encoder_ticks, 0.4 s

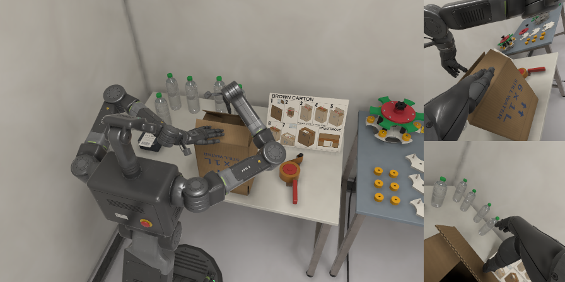R joints 84 43 -60 96 65 -76 29, 570 -171 1180, 16 6 -99, 93 34 17, 92, tips 10 0 126, 21 106 124, 4 107 125, -13 107 122, -28 104 102. L joints 106 7 -92 124 51 -75 89, 322 -139 1121, 19 -15 -97, -76 60 -24, 30, tips 55 -104 74, 27 -144 97, 4 -154 102, -13 -142 101, -40 -123 85. Torso joints 359. Base. Camera -592 -553 2228, 63 26 -73, 31 -95 -7
3004,2532,1370,3143,2784,1186,2378,92,10,0,126,21,106,124,4,107,125,-13,107,122,-28,104,102,3252,2126,1000,3462,2627,1193,3060,30,55,-104,74,27,-144,97,4,-154,102,-13,-142,101,-40,-123,85,359,0,0,2048

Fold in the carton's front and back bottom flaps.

2929,2597,1374,3270,2718,1243,2454,96,22,-23,118,21,106,124,4,107,125,-13,107,122,-28,105,103,3185,2139,934,3447,2488,1223,3078,30,56,-104,74,26,-144,96,4,-154,101,-21,-146,94,-40,-123,85,358,0,0,2048
